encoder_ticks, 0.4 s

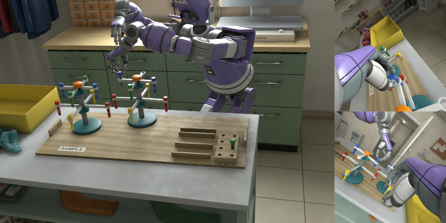R joints 149 109 -77 127 119 -69 -9, 354 -323 305, 31 22 -93, 76 53 38, 46, tips 15 16 124, 24 77 125, 6 77 125, -10 40 66. L joints 135 14 -81 80 96 -68 13, 539 -108 262, -3 -2 -100, -54 84 0, 14, tips 14 -31 125, 24 -59 126, 6 -60 125, -10 -43 56. Torso joints 382. Base. Camera 1511 1238 934, -59 -65 -48, -70 71 -9
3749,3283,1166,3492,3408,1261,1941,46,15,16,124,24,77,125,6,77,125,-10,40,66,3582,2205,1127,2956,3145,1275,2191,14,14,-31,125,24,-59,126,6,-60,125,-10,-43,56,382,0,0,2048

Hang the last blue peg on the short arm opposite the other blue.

3749,3283,1166,3492,3408,1261,1941,46,14,16,124,24,78,125,6,77,125,-10,40,65,3523,2182,1184,2874,3226,1232,1914,0,16,-43,121,22,-51,123,6,-56,123,-10,-42,56,382,0,0,2048
